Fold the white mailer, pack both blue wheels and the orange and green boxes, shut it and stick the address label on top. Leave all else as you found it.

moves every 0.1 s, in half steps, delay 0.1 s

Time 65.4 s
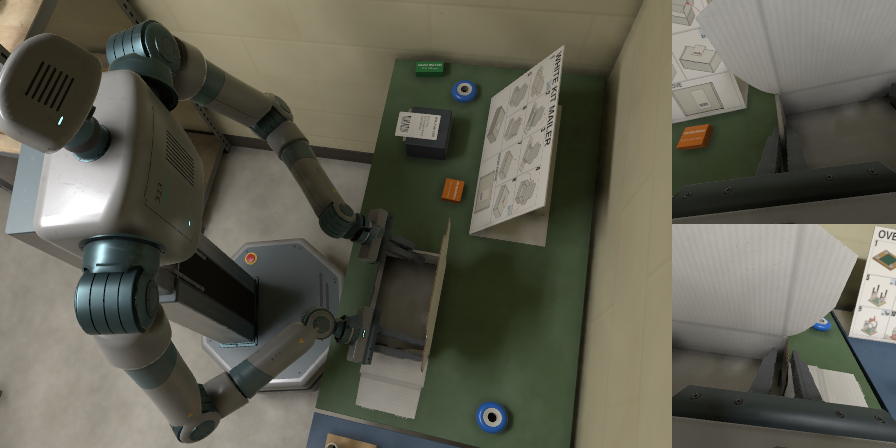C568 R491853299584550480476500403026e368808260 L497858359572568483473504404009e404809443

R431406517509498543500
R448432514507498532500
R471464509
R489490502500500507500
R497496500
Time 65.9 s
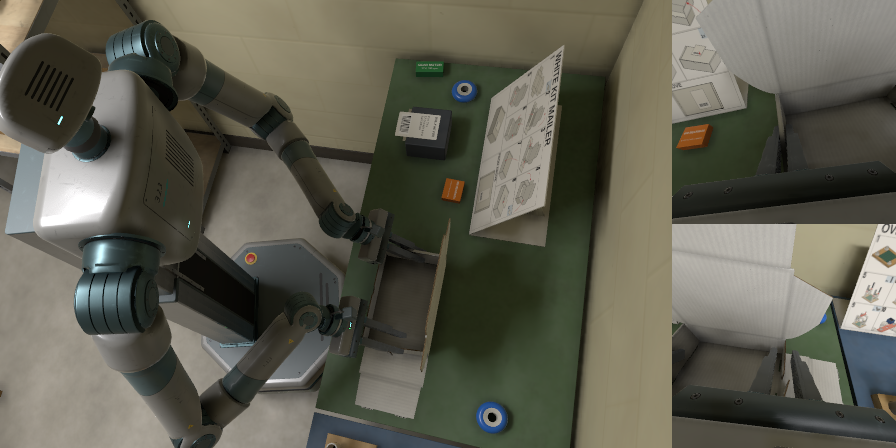C568 R482840301573566483477500403026e371806255 L497858359572568483473504404009e404809443

hold
hold
R506500526511496508495
R513498554523492516500
R519496573531488522495
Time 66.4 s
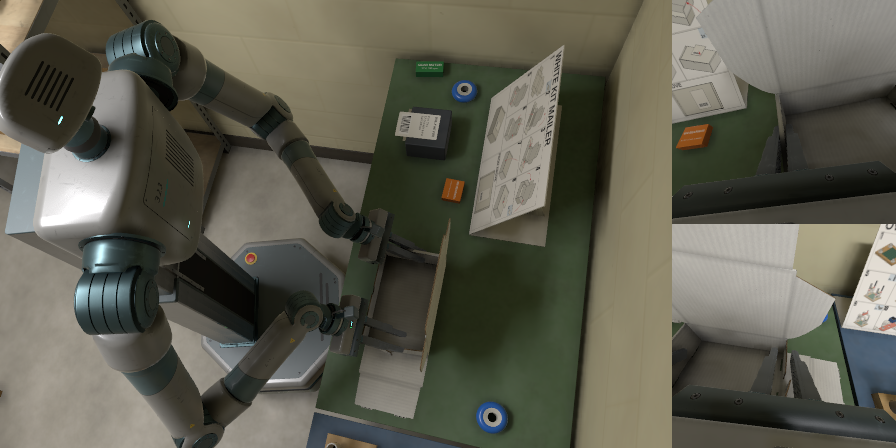C568 R483841304570570488479504402021e374806256 L496858359572568482473504404009e404809443

R522496580534488524495e565502509
R522496580535488523495
R520496578535488523495
R519494580534486524495
R519494580534486524497
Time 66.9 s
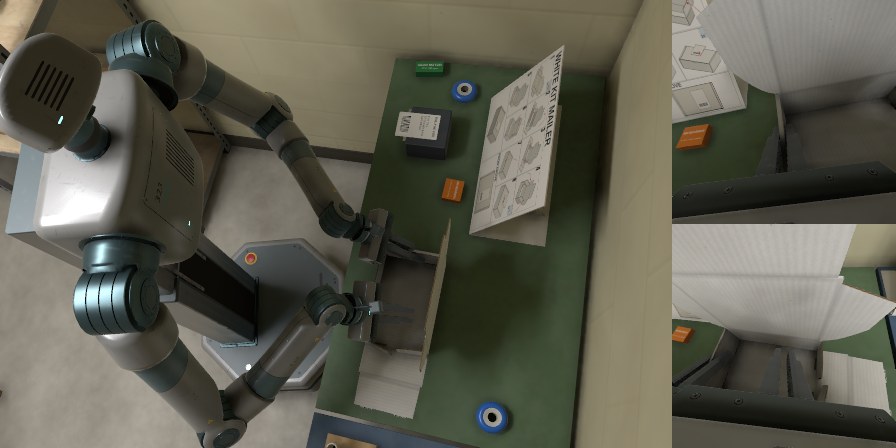C568 R487840319559580510484524404009e384807258 L497858359572568482473504404009e404808443

R520492578534486524497
R520492578535486523500
R519490577535486523497
R517490579535488523500
R519492583534488524500
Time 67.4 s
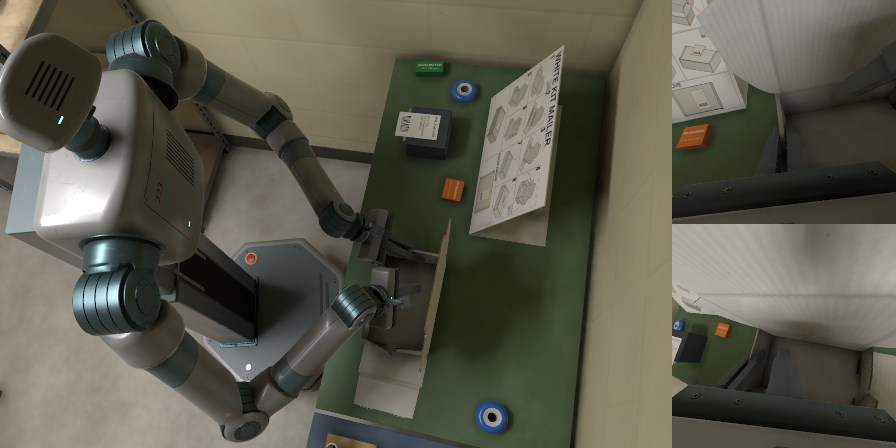C568 R492839336543583536487545412000e397806263 L496858359572568482473504404009e404808443

R520496588533488523500
R523514595526490519500
R521530598519492511500
R512540573511496505500
R505540538
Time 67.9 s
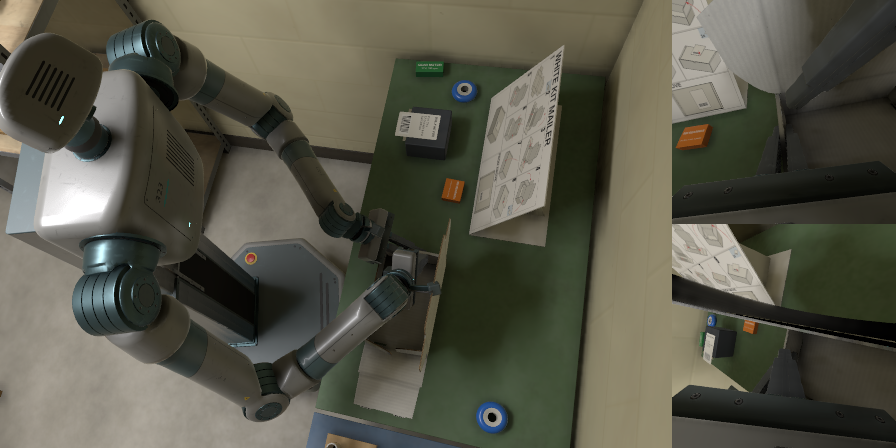C568 R498843357528578556486561422000e408807275 L496858359572568482473504404009e404808443

R500540510 L496514502
R497538500 L497524500
R498538499 L496534502
R498540499 L496542502
R500542500 L496544502
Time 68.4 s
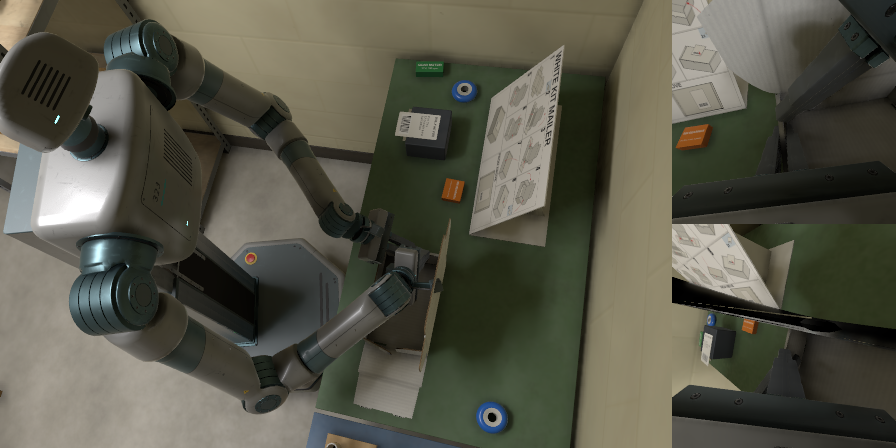C568 R498848358528577557487562423000e407808276 L497859359572567482473504404010e404808443

R500530503 L496538502505500503504
R499496504 L496534502505502503504
R498462499 L497530500
R491438479492502501500 L497516500
R481426447488502499500 L497504500504500501500
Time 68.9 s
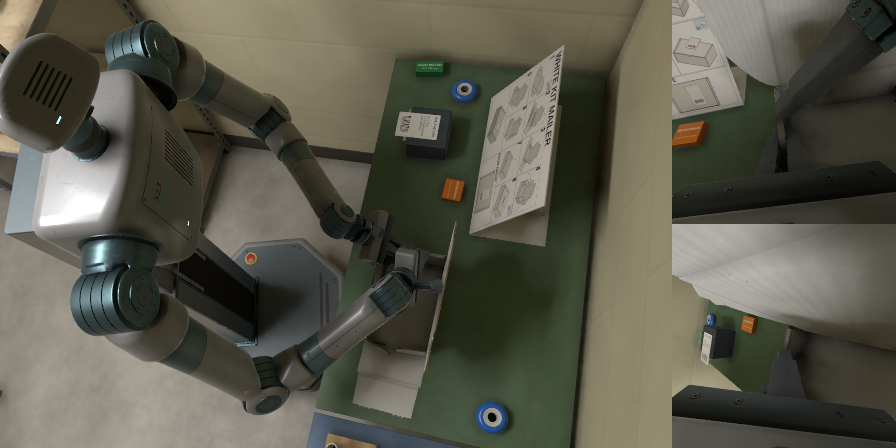C568 R498844357528578556486561422000e408808275 L496862359571568482473503404010e403809442

R467448425480502500500
R459468419471504499500 L499502502
R456482424466504500500
R457486430466506500500
R469490451476504500500
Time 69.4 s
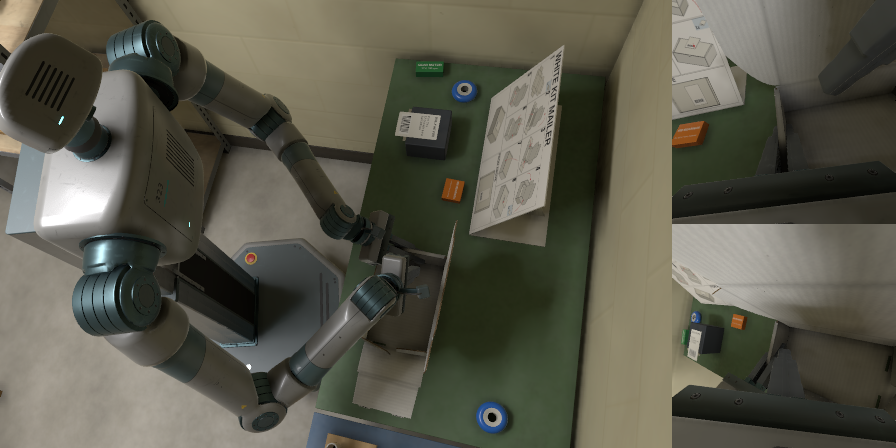C568 R490837342529587539484545412000e406805266 L496862359571568482472503404010e403809443

hold
hold
R498500499
hold
hold
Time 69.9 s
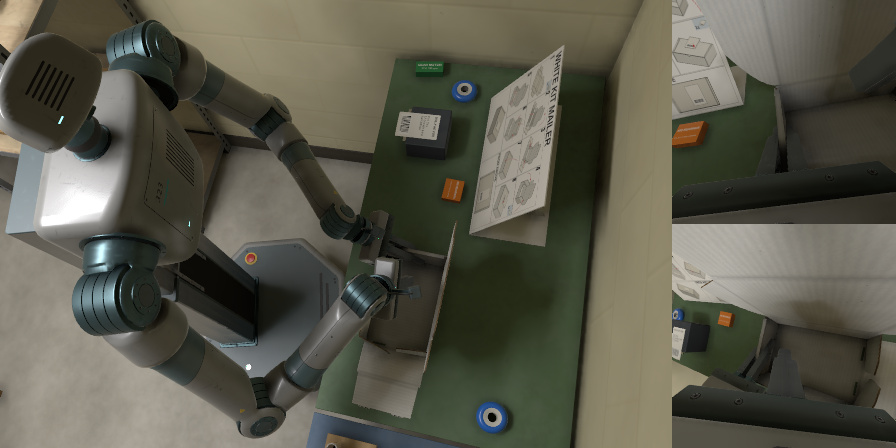C568 R488836338530589534483540410000e406805264 L496862359571568482472503404010e403809443

hold
R497502456489502502500 L499502502504500501490
R496504413478504504500
R494504378469506505500
R494504368468506507500
R495506366467508508500
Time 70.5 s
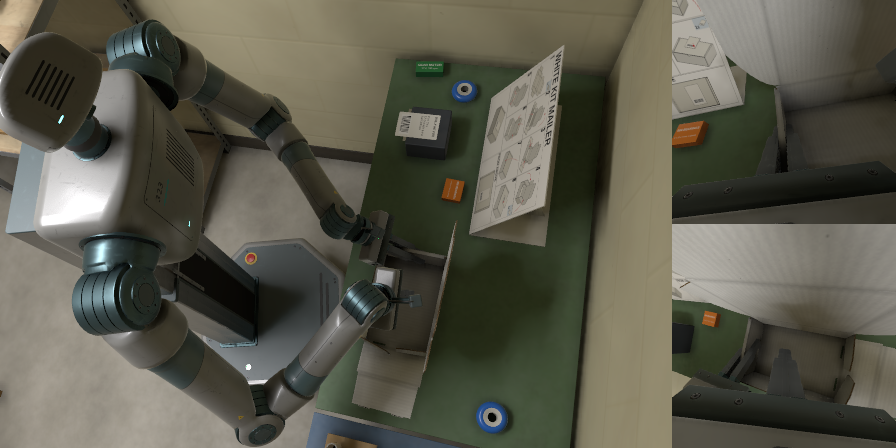C568 R487837324528593522480529406000e406801256 L496862359571568482472503404009e403809443

R494510370467506508500
R495532390473506507500
R493556417479504505500e487486466
R492562453486502502500e483496483
R492552480
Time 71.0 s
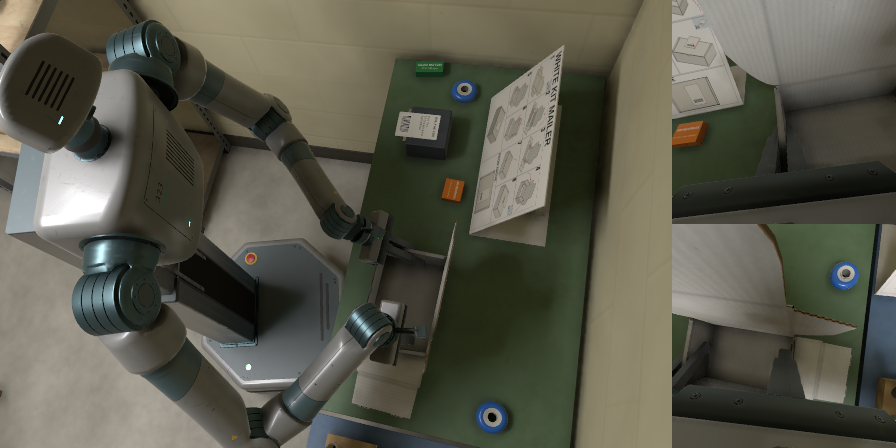C568 R486844300524597503475509404000e405796247 L496862359571568482472503404009e403809443

R488540499
R485536504
R487524505
R489516502
R493486500
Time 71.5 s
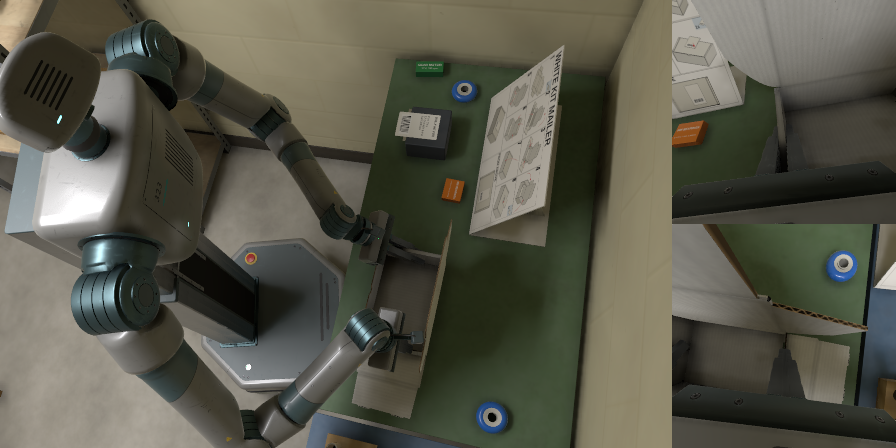C568 R484850300524597501475507403000e402797247 L496862359571568482473503404009e403809442

R483460503
R460452508
R435464515 L498502503
R418492518
R421512517
